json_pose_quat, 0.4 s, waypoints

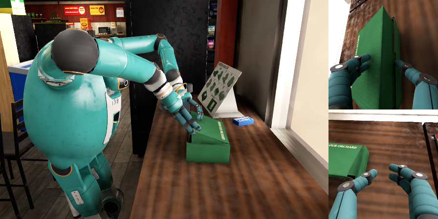R 459 -221 195, 62 7 -78, 13 -99 2, 24, tips 0 -21 145, 12 20 146, -12 20 147. L 456 40 118, 37 -59 -71, -88 3 -48, 56, tips 0 36 145, 12 -35 146, -12 -39 146. Base. Camera 428 -1026 527, -8 94 -32, 100 8 -1
{"right": {"position": [0.459, -0.221, 0.195], "rotation": [0.013, -0.942, -0.065, -0.330], "gripper": 0.024, "thumb": [0.000, -0.021, 0.145], "index": [0.012, 0.020, 0.146], "middle": [-0.012, 0.020, 0.147]}, "left": {"position": [0.456, 0.040, 0.118], "rotation": [0.047, 0.587, -0.716, 0.375], "gripper": 0.056, "thumb": [0.000, 0.036, 0.145], "index": [0.012, -0.035, 0.146], "middle": [-0.012, -0.039, 0.146]}, "base": [0.000, 0.000, 0.000]}

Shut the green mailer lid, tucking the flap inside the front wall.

{"right": {"position": [0.459, -0.221, 0.196]}, "left": {"position": [0.439, 0.041, 0.097], "rotation": [0.132, 0.632, -0.706, 0.291], "gripper": 0.059, "thumb": [0.000, 0.039, 0.145], "index": [0.012, -0.038, 0.146], "middle": [-0.012, -0.037, 0.146]}}
